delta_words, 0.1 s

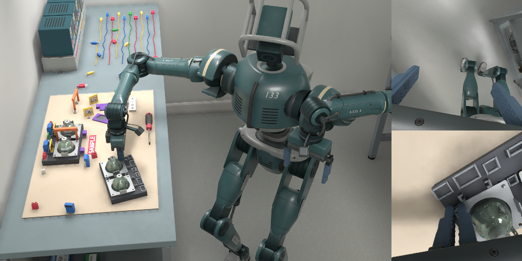R -293 1288 1500, 0 100 0, 5 0 -100, 7. L 308 1015 1116, 0 100 0, -80 0 60, 110. Base. Camera 1339, 0 61 79, 100 1 0

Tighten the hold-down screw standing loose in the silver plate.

R right 0 cw 29 close 7 L right 0 B500500500
